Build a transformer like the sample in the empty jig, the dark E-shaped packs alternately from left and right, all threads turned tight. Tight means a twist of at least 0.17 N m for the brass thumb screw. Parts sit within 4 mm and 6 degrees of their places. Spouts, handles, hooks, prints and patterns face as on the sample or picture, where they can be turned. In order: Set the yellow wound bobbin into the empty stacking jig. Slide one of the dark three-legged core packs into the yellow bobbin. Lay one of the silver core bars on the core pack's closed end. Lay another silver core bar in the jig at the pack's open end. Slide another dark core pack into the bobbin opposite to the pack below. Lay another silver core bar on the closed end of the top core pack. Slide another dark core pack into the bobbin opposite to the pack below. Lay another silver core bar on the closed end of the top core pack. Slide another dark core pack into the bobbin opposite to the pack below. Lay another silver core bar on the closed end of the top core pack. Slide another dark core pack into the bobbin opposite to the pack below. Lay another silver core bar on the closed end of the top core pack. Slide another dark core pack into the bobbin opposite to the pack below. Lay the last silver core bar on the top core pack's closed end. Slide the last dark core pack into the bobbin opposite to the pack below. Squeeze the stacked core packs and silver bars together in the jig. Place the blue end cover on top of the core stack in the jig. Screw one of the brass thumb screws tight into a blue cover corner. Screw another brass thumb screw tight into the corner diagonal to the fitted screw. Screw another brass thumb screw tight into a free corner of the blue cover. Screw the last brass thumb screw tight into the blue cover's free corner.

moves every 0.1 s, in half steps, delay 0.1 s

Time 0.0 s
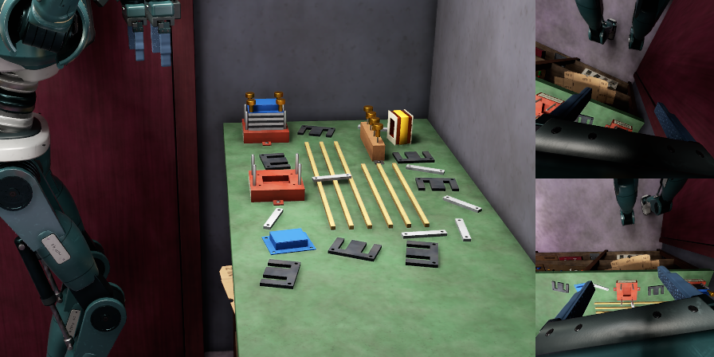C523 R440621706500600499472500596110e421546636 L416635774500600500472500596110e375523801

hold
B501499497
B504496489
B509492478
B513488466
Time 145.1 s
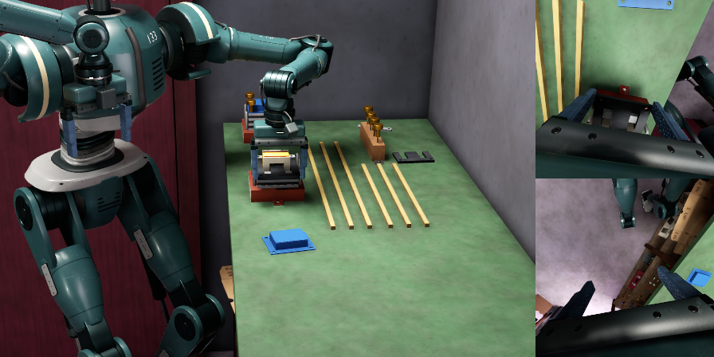C523 R418643628499600500572500570110e348568613 L506685694501600500400501493096e527633765

L499498512
L499498512
L499498512
L499498510
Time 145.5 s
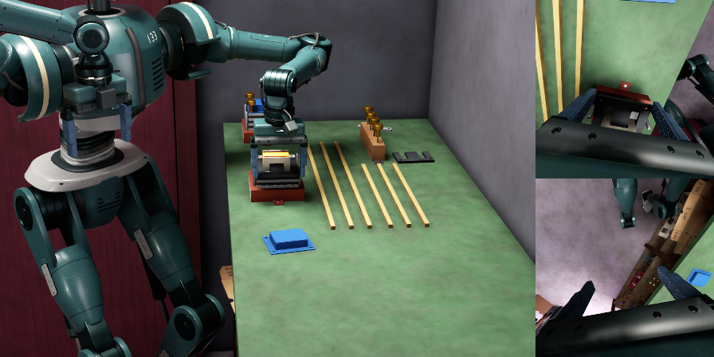C523 R418643628499600500572500570110e348568613 L505685696501600500400501493096e527633768

L499500510
L499500512
L499498512
L499498512
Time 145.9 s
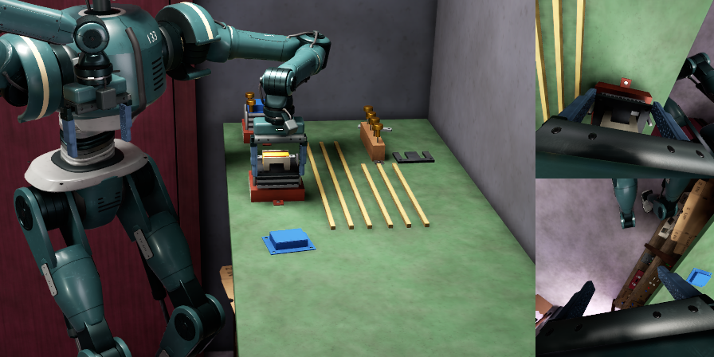C523 R418643628499600500572500570110e348568613 L505685699500600500400501493096e526632770

L499498512
L499500512
L499500508
L499502506
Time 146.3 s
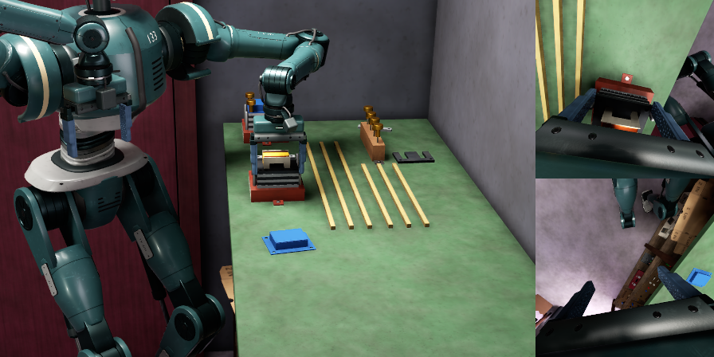C523 R418643628499600500572500570110e348568613 L505685701500600500400500493096e525631773

hold
hold
hold
L500500500500500500511
hold
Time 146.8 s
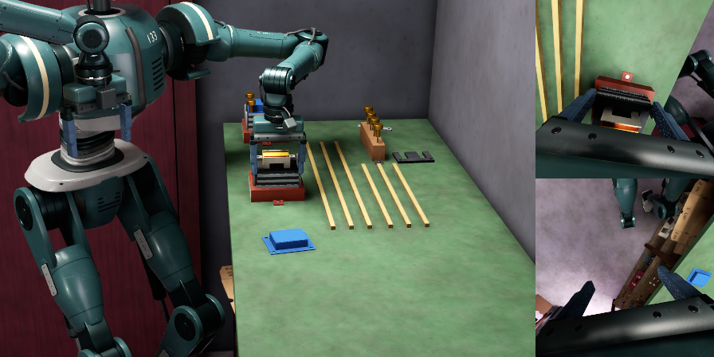C523 R418643628499600500572500570110e348568613 L505686702500600500400500493096e525631774

hold
hold
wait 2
L502492498
L501480494
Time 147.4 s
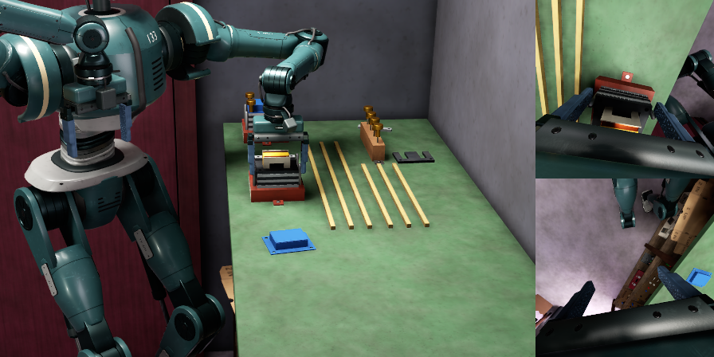C523 R418643628499600500572500570110e348568613 L505686702500600500400500493107e525631774

L506464499
L513448511500502500500
L527444529500504500500
L537456552500506500500
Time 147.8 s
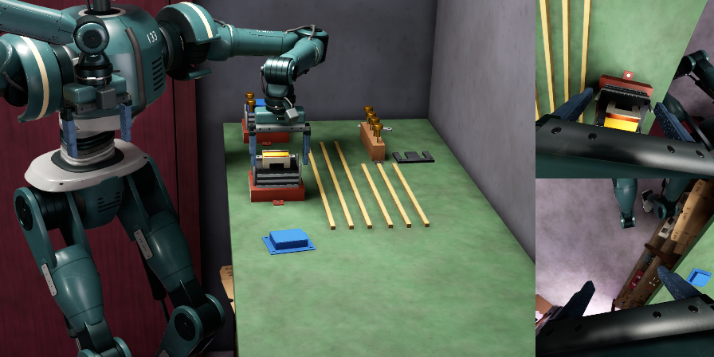C523 R418643628499600500572500570110e348568613 L506678702500600500400500493107e525629775

L545472572500506500500
L549488585500508500500
L551498591502508500500
L554500593502508500500
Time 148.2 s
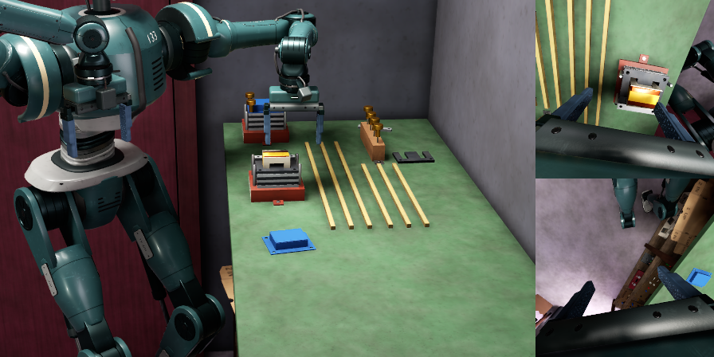C523 R418643628499600500572500570110e348568613 L515672716500600500400500498107e517622791

L553500591500508498500
L554500593500508498500e430470561
L551500591500508500500e437480549
L553500591500508500500e444484538
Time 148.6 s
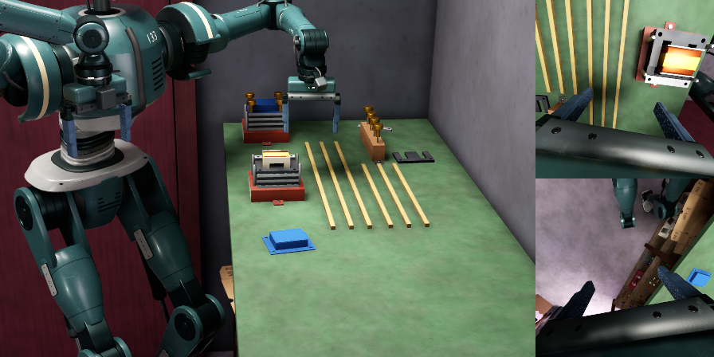C523 R418643629499600500572500570110e348568613 L526672736501600500400501504107e502614807

L554500593502510500500e451486531
L554500593502510500500
L553500591500508500500
L551500591500508498500
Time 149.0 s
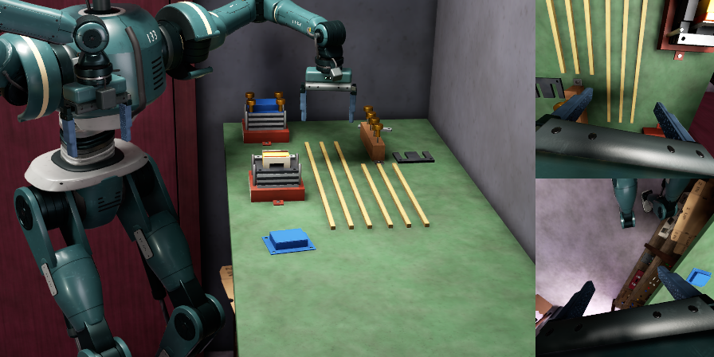C523 R418643628499600500572500570110e348568613 L538672755500600500401500510107e491611814

L554498593502508498500
L553500591502508500500
L553500591502508500500e496506502
L552500593500510500500
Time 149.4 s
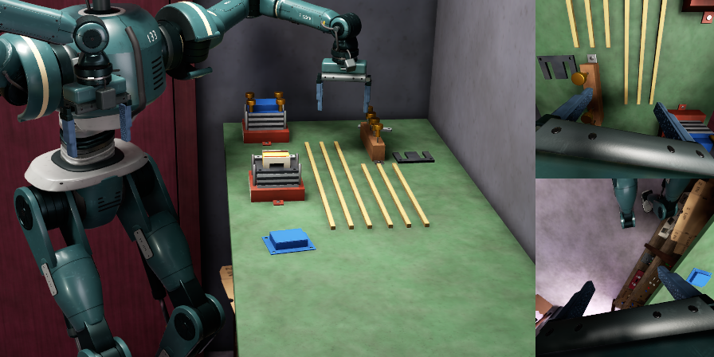C523 R418643628499600500572500570110e348568613 L549672775500600500401500516107e486609816

L554500593500510498500
L553500591502508498500
L553510591502508500500
L551524591502508500500
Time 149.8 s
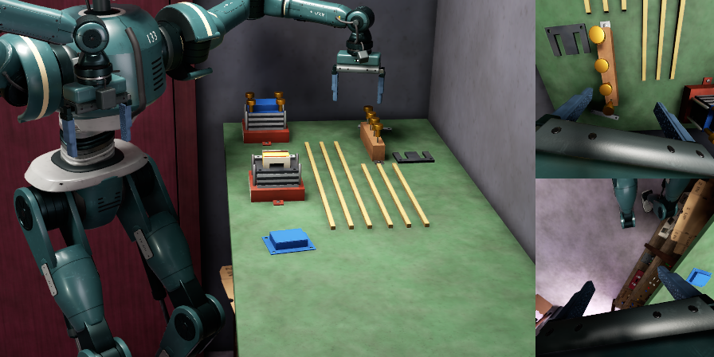C523 R418643628499600500572500570110e348568613 L560672795501600500402501522107e488610815

L551544589502508500500
L549564584500508500500
L541576568500506498500
L532582553502506498500
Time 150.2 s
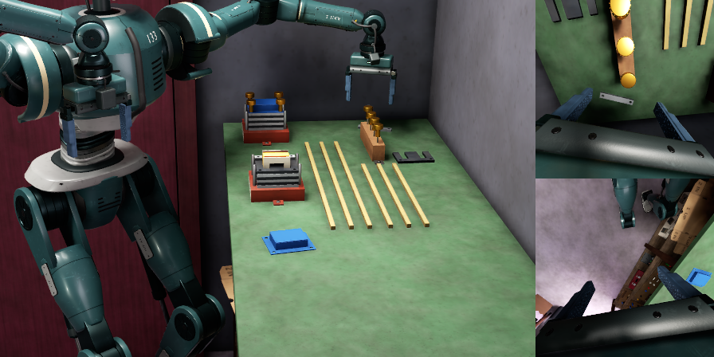C523 R418643628499600500572500570110e348568613 L570680813500600500404500527107e496613811

L521572532
L511554513
L502534504
L498516500
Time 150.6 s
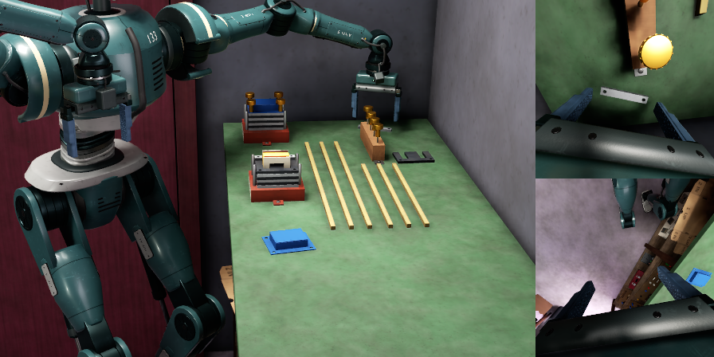C523 R418643628499600500572500570110e348568613 L575695821500600500405500530107e505618804

hold
hold
hold
L500510498
L500520498
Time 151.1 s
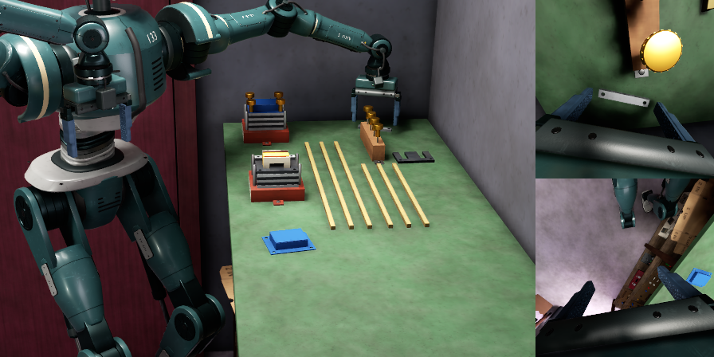C523 R418643628499600500572500570110e348568613 L575697821501600500405501530107e505618804

L500526498
L500522500
L500512500
L500504500500500500476
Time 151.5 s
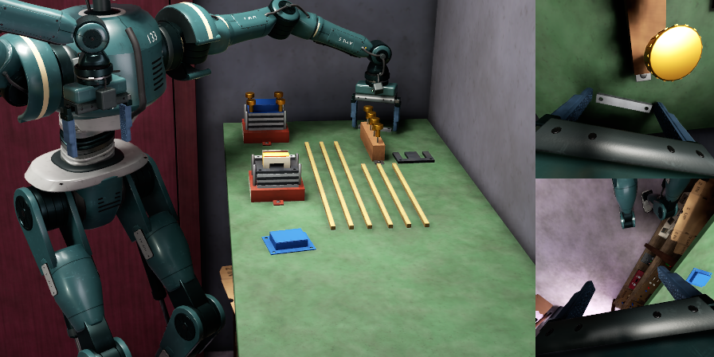C523 R418643628499600500572500570110e348568613 L575701821501600500405501530107e507619803

hold
hold
hold
hold
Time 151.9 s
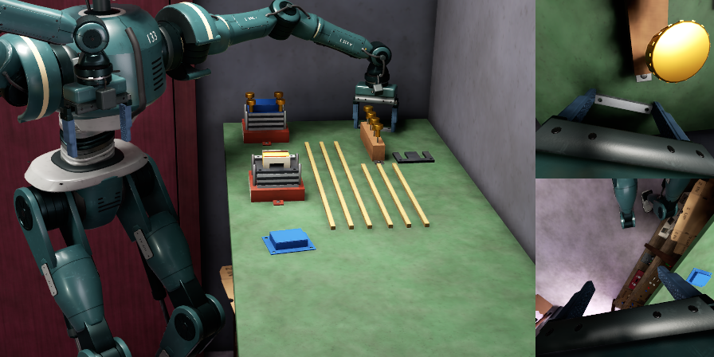C523 R418643628499600500572500570110e348568613 L575702821501600500405501530096e507619802

hold
L500496500
L500482500
L500464500
L500442500
L498424498e474488523
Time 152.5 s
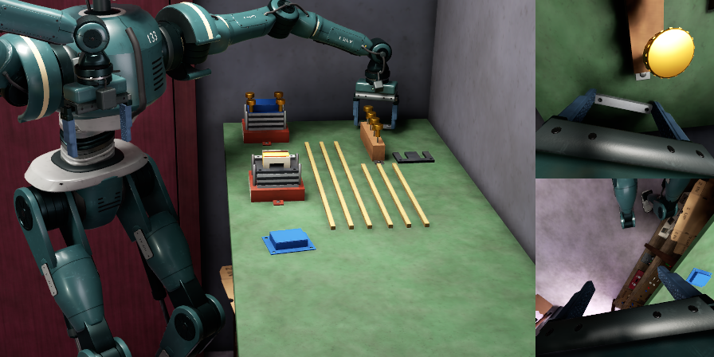C523 R418643629499600500572501570110e348568613 L575698821501600500405501530095e506618804

L490412483e465490530
L480406466500498500500e461480530
L470408445500494500500e455478531
L460416428500492500500
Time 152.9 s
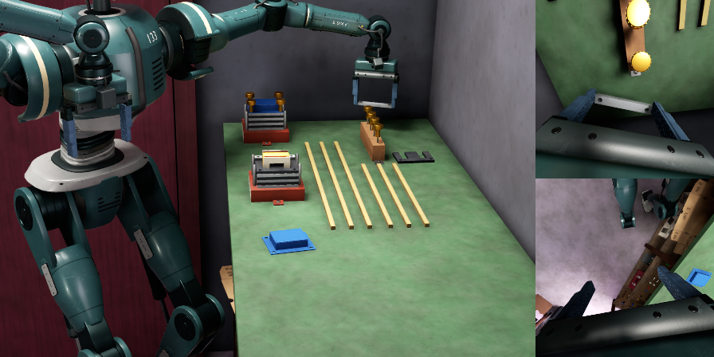C523 R418643629499600500572501570110e348568613 L573681818501600500404501529095e498615809

L453434414500492500500
L449454409500492502500
L446476403498492502500
L446494403496492502500e479498510
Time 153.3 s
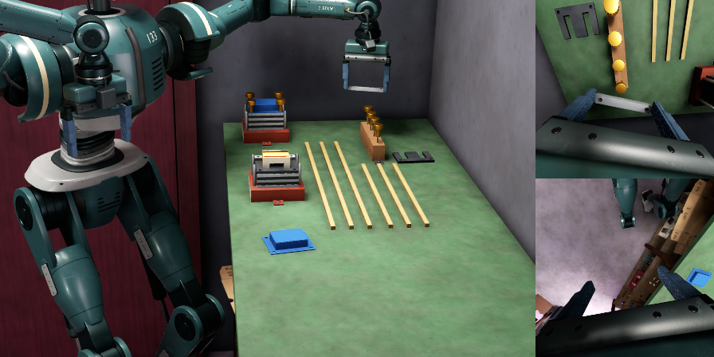C523 R418643628499600500572501570110e348568613 L563666801501600502403501524095e489611814

L446502403496492502500e485502508
L446504403498492500500e494500503
L446502401498492500500e500500500
L448502403498492502500e512502495
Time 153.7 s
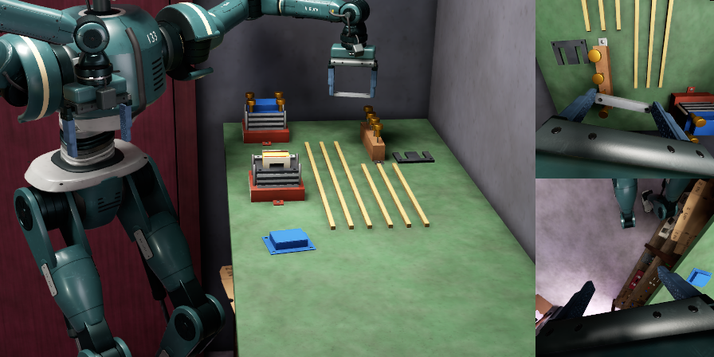C523 R418643629499600500572501570110e348568613 L552665781501600501402501518095e486610816

L448502403498492502500e521504490
L446502405498492502500e523506490
L446502405498492500500e531510485
L446502405498492502500
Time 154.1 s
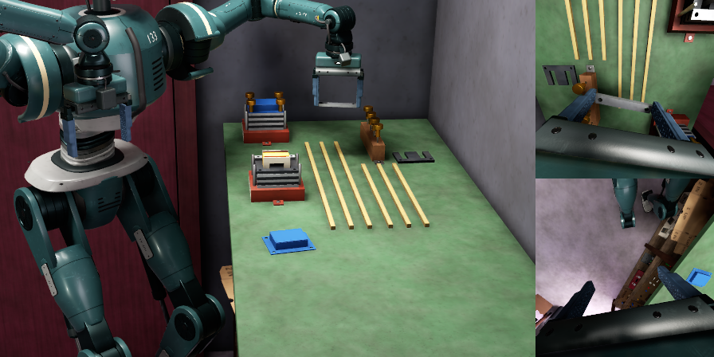C523 R418643628499600500572501570110e348568613 L541665761501600501401501512095e489611815

L448500405500492502500
L446500407500492502500
L446500407500492500500
L446500407498492500500
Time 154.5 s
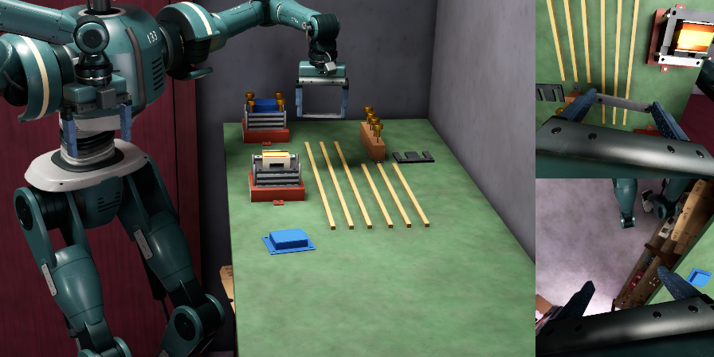C523 R418643628499600500572501570110e348568613 L530665741501600501400501506095e499613808

L448500405498492500500
L448502405500492500500
L448516407500490500500
L449534409498490500500
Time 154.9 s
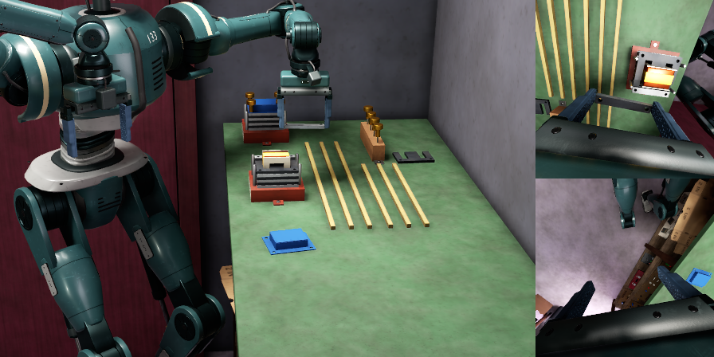C523 R418643629499600500572501570110e348568613 L519665721501600501400501501095e514619794

L451558413498492502500e549538407
L454572420500494502500
L464564439500494500500
L474546460
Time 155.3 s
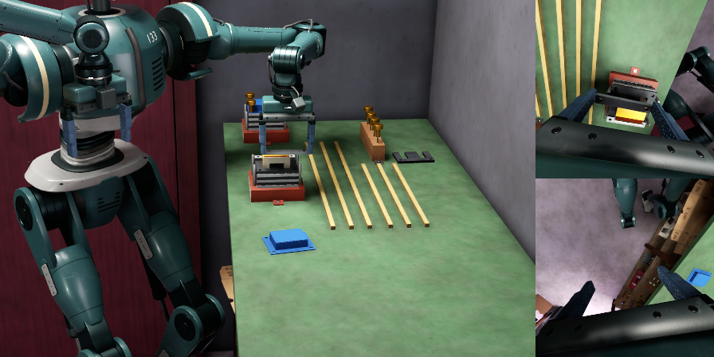C523 R418643628499600500572501570110e348568613 L509676702500600501400501495095e525628775

L486524483
L496508500
hold
hold
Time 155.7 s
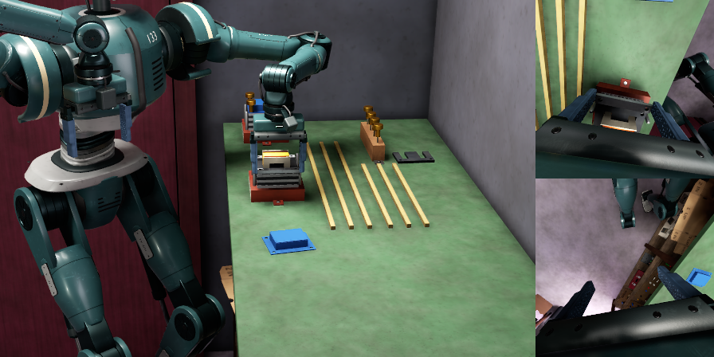C523 R418643628499600500572500570110e348568613 L505683697501600501400501493095e526632769

hold
L499500506506498499500
L499502512510498501500
L500502516508500501500
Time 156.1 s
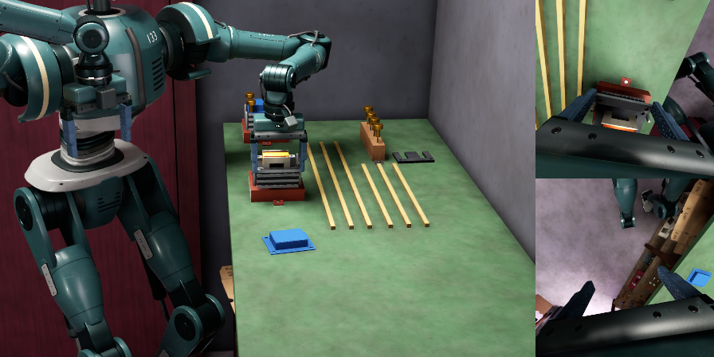C523 R418643628499600500572500570110e348568613 L505683698501600502400501493095e527632769

L500502518
L497502514
L499502508
hold
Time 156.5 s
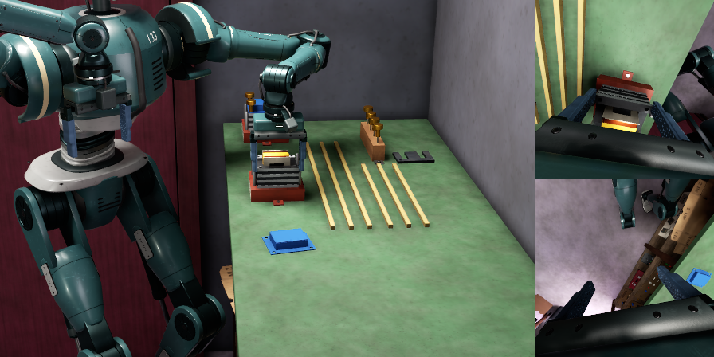C523 R418643629499600500572500570110e348568613 L505683701500600506400501493095e526632770

L500500502
hold
hold
L500500500500500500511
hold
